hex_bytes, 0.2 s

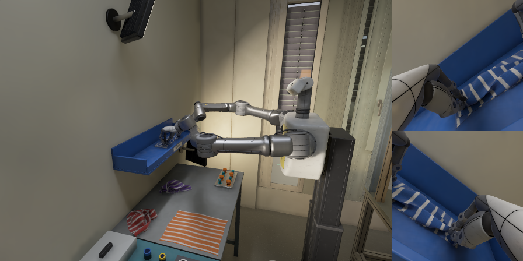R -141 469 1545, -32 94 11, -89 -34 30, 0, tips 17 44 134, 27 50 134, 7 54 136, -11 52 132. L -210 470 1366, -32 94 11, 89 34 -30, 0, tips 18 -45 134, 26 -56 136, 6 -55 133, -11 -52 131. Base. Camera 831, 0 28 96, 100 1 0

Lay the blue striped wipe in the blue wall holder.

8037FD7FC7E7801800FFF8007DA80C8048178088008008008008008008048007F8800800800FFF80082780C80A7DE80C8037EE7FA8007F480D800800800
